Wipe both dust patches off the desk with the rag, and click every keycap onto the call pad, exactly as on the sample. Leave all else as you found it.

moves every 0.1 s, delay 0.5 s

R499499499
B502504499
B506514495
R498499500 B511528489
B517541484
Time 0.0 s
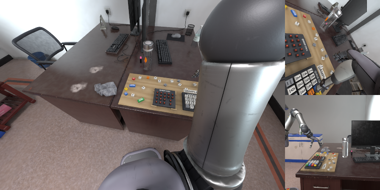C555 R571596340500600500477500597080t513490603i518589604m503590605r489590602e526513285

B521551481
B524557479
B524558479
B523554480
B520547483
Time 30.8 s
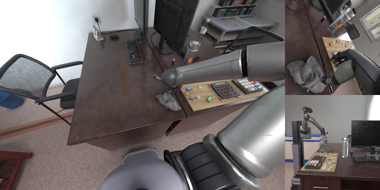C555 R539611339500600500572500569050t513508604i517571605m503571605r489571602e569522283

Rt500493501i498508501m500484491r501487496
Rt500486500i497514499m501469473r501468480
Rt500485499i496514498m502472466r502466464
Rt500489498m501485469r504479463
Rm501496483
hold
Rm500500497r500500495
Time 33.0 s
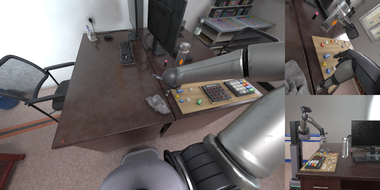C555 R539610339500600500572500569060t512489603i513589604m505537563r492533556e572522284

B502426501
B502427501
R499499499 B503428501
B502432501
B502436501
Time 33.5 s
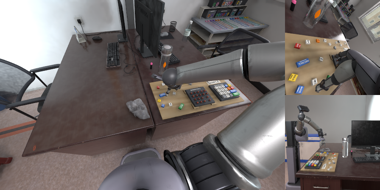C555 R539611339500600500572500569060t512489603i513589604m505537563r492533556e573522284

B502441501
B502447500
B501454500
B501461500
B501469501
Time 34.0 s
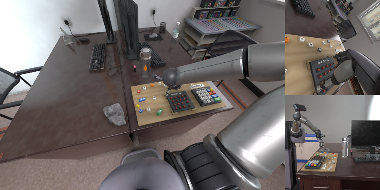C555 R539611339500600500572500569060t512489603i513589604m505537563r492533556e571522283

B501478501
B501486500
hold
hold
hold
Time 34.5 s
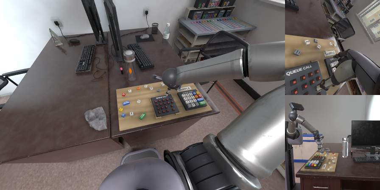C555 R539610339500600500572500569060t512489603i513589604m505537563r492533556e569522283

hold
hold
hold
hold
hold
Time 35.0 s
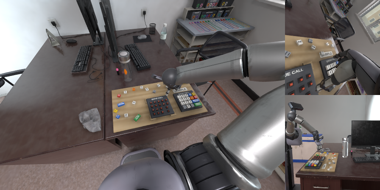C555 R539610339500600500572500569060t512489603i513589604m505537563r492533556e569522283

hold
hold
hold
hold
hold
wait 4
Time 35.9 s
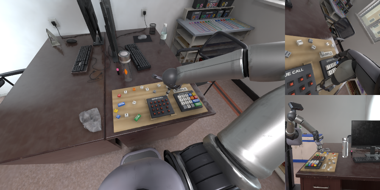C555 R539610339500600500572500569060t512489603i513589604m505537563r492533556e569522283

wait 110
R501500501500501500500t500502501i500498501
R510504510500507500500t500514501i500486501
R521509521500515500500t500516501i500484501
R538516538500526500500t501511500i500488500
R553522552500535500500i500489500
R563526562500541499500t501502498i500494500
R567528565500544499500t500503498i500495500
R564529562501542499500t500509500i500497500
R559530556501539499500t499505500i500492499m500500499r500501499
R552531550501535499500t500504500i500498500m500500499
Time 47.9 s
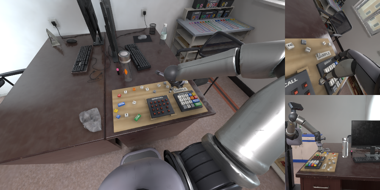C555 R548614349499600499586501552036t513505606i513571605m505537563r492533556e567526289

R545532544501530499500i500498500m500499500
R536529535501524500500t500512498i501490498m500500499r500500499
R522521521501515500500t500502500i500499500m500500501r500500501
Ri499504500
Ri499507501m500500501
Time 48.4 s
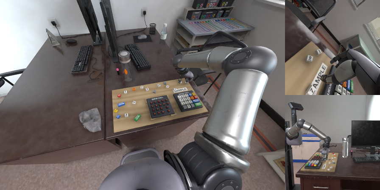C555 R572626372500600499600500500025t513511605i513562605m505537562r492534555e561544307

hold
hold
R500499500
hold
hold
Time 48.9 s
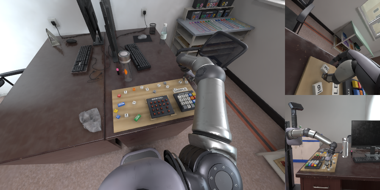C555 R581634381500600499598500479022t513515604i513563605m505536563r492534556e555562315

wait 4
R499498498
hold
hold
hold
R500506499t500503500i500498500
R500513498t500506500i500495500
R500513498500501500500
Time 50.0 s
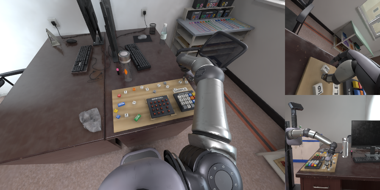C555 R582634381500600500598500479023t513514604i513564605m505536563r492534556e555562315

Rt500505500i500495500
Rt500504500i500495500
R499500499t500504500i500495500
Rt499504500i500495500
R499497499t499504500i500495500
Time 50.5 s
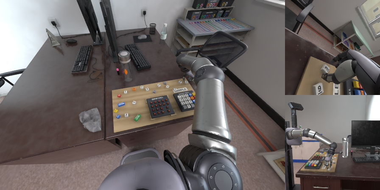C555 R582635381500600500598500479019t513517604i513562605m505536563r492534556e555563315

R499486499t500502500
R498474498t501503499i501496499m500500499r500500499
R491464490500498500500t501507498i501493498m500500497r500500497
R480461478500495500500
R465470462500492500500t501509498i501492498m500500497
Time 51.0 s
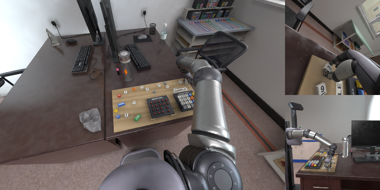C555 R582637381500600500597500478009t513523605i513555605m505536563r492534556e555565315

R452482449500489500500m500500497r500500498
R444492440500487500500r500500498e509449472
R440497436500486500500m500500497r500500498
R438499434500486500500
R438499433500486500500m500500498r500500498
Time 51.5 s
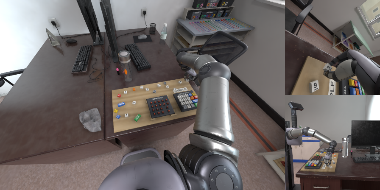C555 R579628378500600500598500480007t513524604i513553605m505537560r492534553e559551311

R438500433499486500500
R438500433499486500500
R438500434499486500500m500501499r499501499
R440500436499487500500
R447503444499489500500
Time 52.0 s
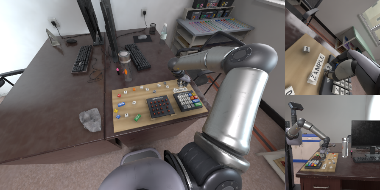C555 R560625358500600501600500496007t513525605i513553606m505537556r492534551e561537303

R458507454499491500500
R472507470499494500500
hold
hold
hold
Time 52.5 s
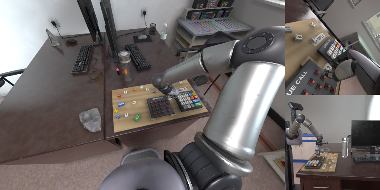C555 R537625333500600501599500514008t513525605i513553606m505537555r491535549e555527298

hold
R499500499
hold
R499504499
R499508499500501500500
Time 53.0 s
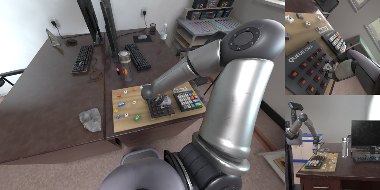C555 R526626322500600500597499522008t513525605i513553606m505538554r491535549e547526300

R499511499
R499511499
R500508500
hold
hold
hold
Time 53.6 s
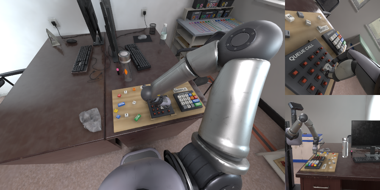C555 R526629321500600500598500522008t513525605i513553606m505538554r491535549e546527301

R499500499
hold
Rt501506498i501494498
Rt500502500i500498500
R499499499500501500500t500499500i500501500
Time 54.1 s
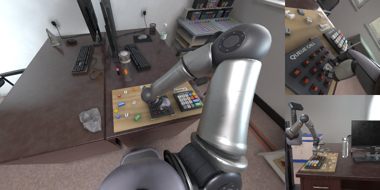C555 R526631321500600500598500521008t513525605i513553606m505538554r491535549e545528302

Rt500498500i500502500
R499498500500500500500t500497500i500503500
R499496500t500496500i500504500
R499492500t500492500i500509500m500500502r500499503
R499484499m500499506r500499504
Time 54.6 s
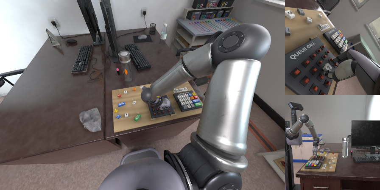C555 R526631321500600500598500521009t513524605i513554606m505538554r491535549e545528302

R498479501500498500500m500499506r500499505
R492481510500492500500
R483488523500482500500m500500503r501500503
R471494542500469500500
R460498558500457500500r500500501
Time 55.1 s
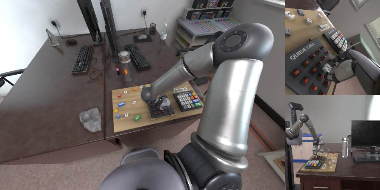C555 R526629321500600500598500521021t513516605i513562606m505537557r491534551e546527301

R453499569500450500500
R450501573501446500500
R449507575501444500500
R450514573501445500500
R456523564501451500500
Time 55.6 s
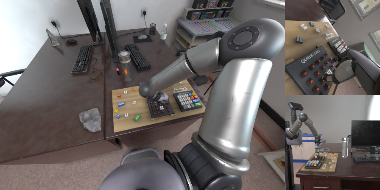C555 R519624332500600499589500546023t513514605i513564606m505537562r492534555e545526300

R465528552501461500500
R477523533501474500500
hold
hold
hold
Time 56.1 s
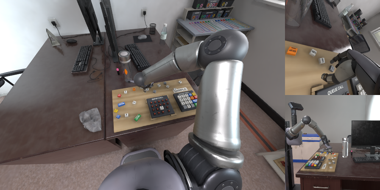C555 R500628359500600499538501592023t513514605i513564606m505537562r491534555e540534307

R499500500
hold
R499501500t500505500i500494500
R499507500
R499513500500499500500t500505500i500493500
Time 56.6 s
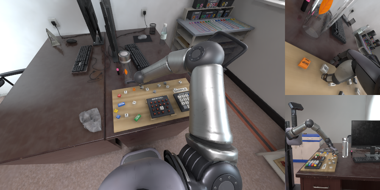C555 R494634367500600500516500599023t513514605i513564606m505537562r491534555e538540311

R500513500t500505500i500493500
Rt500504500i500493500
Rt499505500i500493500
R499500499t500505500i501492500
Rt500502500i501496499
R499498499t500506498i501492497m500500499r500500499
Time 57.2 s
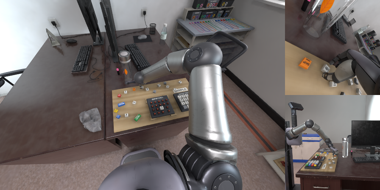C555 R494636368500600500516500599015t513519605i513557606m505537562r491534555e537542312

R499487499t501508497i501491496m500500497r500500497
R501475498500501500500t501511497i501490497
R507464490501508500500t501510498m500500497
R515461478500518500500m500500497r500500498
R526470462500531500500
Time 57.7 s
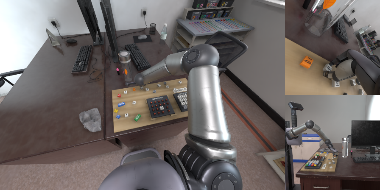C555 R494638368500600500516500599009t513522605i513551606m505537562r491534555e537543313

R536482448500543500500
R544492439500551500500m500500497r500500498
R548497435500555499500
R549499434500556499500
R548500435500555499500r500501499
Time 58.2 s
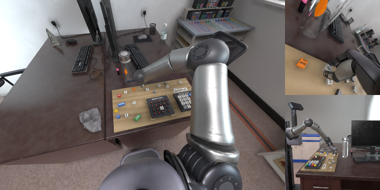C555 R496629366500600500522500598008t513522605i513550606m506537558r491534552e539537309

R542503443500548499500
R534506454499539499500
R521506470499525499500
R511504483499514499500
hold
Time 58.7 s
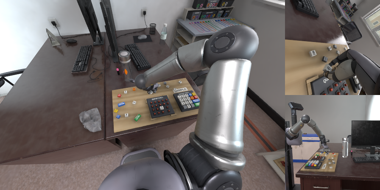C555 R513625342499600500579501561008t513522605i513550606m506537555r491534549e544528302

hold
hold
hold
hold
hold
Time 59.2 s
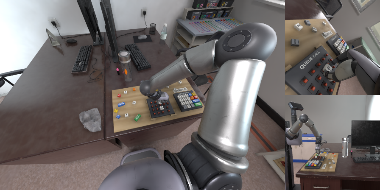C555 R524627328500600500597500524008t513522605i513550606m506537555r491535549e547528301

R499500500
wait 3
R500504500500502500500
R501508500500503500500
R502511500
R501511499500502500500
R500508499
Rt502510498i501491497r500501499
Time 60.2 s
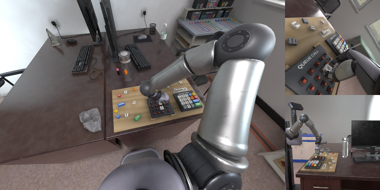C555 R524627328500600500597500522008t513522605i513550606m506537555r491535549e546528302

hold
hold
hold
R499499500500501500500t501507498i501493498
Rt500502500i500498500
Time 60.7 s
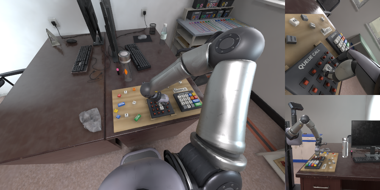C555 R525631328500600500598500520008t513522605i513550606m506537555r491535549e545530304

Rt500499500i500501500
Rt500498500i500502500
R500496499501499500500t500497500i500503500
R500492499t500496500i499504500
R500484499t500491500i500512499m500500502r500499503
R500479501500499499500t500495500i500510499r500498505
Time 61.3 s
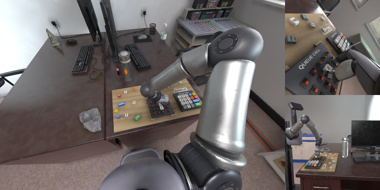C555 R525631328500600500598500519009t513522605i513551606m506537555r491536548e545530304

R503482509500494499500m500500506r500498506
R508488521500486499500
R516494537500475500500m500500504
R523498551500466500500m500500502r500500501
R527499561500460500500r500500501
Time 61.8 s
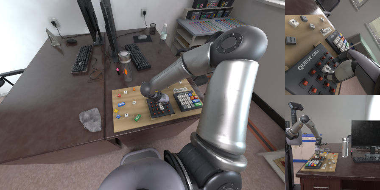C555 R525628328500600500598500520021t513515605i513560606m506537556r491535550e547528302

R529500565500457500500
R529506567500455500500
R529514565501456499500
R526524557501461499500
R521528545501469499500
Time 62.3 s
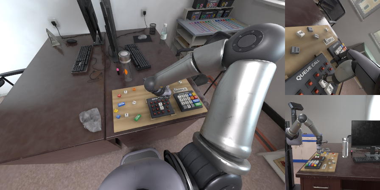C555 R530625340500600500590500544024t513514605i513564605m506537562r491534555e554528299

R513523529501479499500
hold
hold
hold
hold
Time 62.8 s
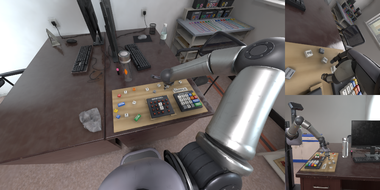C555 R539628362500600499557501582024t513514605i513564605m506537562r491534555e563534300

hold
R500506499t500506500i500495500
R500512499
R500512499t500506500i500495500
Rt500505500i500495500
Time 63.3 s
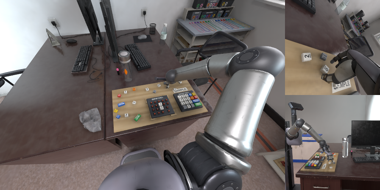C555 R543634370501600500541500591024t513514605i513564605m506537562r491534555e565539302

R499503499500499500500t500506500i500495500
Rt500505500i500495500
Rt499505500i500495500
Rt499506500
Rt500505499i500496499
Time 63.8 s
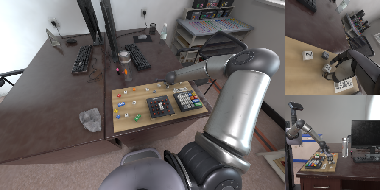C555 R543637369501600500541500591014t513521605i513558605m506537562r491534555e564541303

R500497500t501508497i501492497m500500498r500500498
R500487500m500500497
R499474499500499500500t501510497i501490497r500500497
R496464493500493500500i501491498m500500497
R493462484500484500500r500500498
